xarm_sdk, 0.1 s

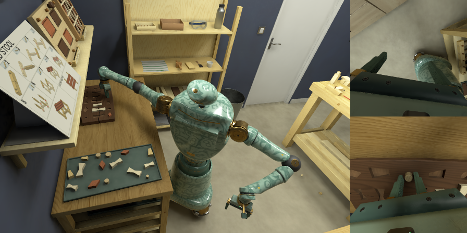R 17 -804 911, 1 0 -100, 53 85 0, 27. L 348 383 701, 0 0 -100, 0 -100 0, 110. Base. Camera 1039 207 1869, -71 -28 -64, -43 90 8
right.set_servo_cartesian([16.5, -804.0, 910.6, 179.9, 0.6, 147.9])
right.set_gripper_position(212)
left.set_servo_cartesian([347.6, 382.6, 701.4, -180.0, 0.0, 0.1])
left.set_gripper_position(850)
base.move(0.0, 0.0, 0.0)

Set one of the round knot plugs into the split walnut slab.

right.set_servo_cartesian([15.9, -803.7, 923.2, 179.9, 0.6, 147.8])
left.set_servo_cartesian([347.8, 382.8, 701.1, -180.0, 0.0, 0.1])
base.move(0.0, -0.1, 0.0)
